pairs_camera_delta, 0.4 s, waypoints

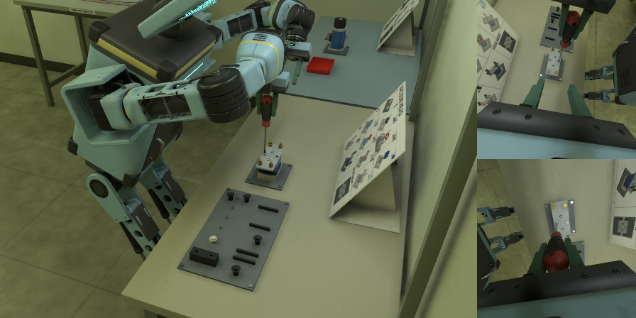R 83 -142 1296, -1 81 58, 96 17 -22, 33. L 151 -255 1406, -24 97 -8, -94 -21 28, 46. Base. Camera 856, 1 -82 -57

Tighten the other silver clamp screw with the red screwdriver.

R: position x=-1 y=+2 z=+6 rotation rx=-0.1 ry=+45.4 rz=+32.8 grip=-32 | L: position x=+1 y=-1 z=+0 rotation rx=+0.4 ry=-0.2 rz=-0.1 | base forward=+0 left=+0 turn_left=+0.0
